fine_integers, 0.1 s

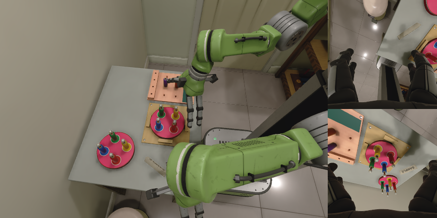R 444 34 144, 23 11 -97, -44 90 0, 126, tips 18 -99 128, 18 102 129, -18 101 129, -18 -102 129. L 426 331 164, -1 0 -100, 37 -93 0, 126, tips 18 74 147, 18 -74 147, -18 -74 147, -18 74 147. Base. Camera 468 393 696, 6 -51 -86, -99 -11 -1
44396,3393,14375,-6450,28130,801,12610,1795,-9918,12781,1842,10195,12877,-1842,10136,12919,-1842,-10204,12905,42614,33123,16415,-30843,-5883,107,12610,1842,7400,14657,1842,-7408,14653,-1842,-7408,14653,-1842,7407,14654,0,0,0

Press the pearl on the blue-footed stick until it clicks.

42747,2810,14612,-5520,26733,1096,12610,1795,-10070,12638,1842,10249,12882,-1842,10233,12884,-1842,-10229,12883,42558,33103,16432,-30831,-5880,90,12610,1842,7402,14656,1842,-7410,14652,-1842,-7410,14652,-1842,7410,14652,9,-2,0
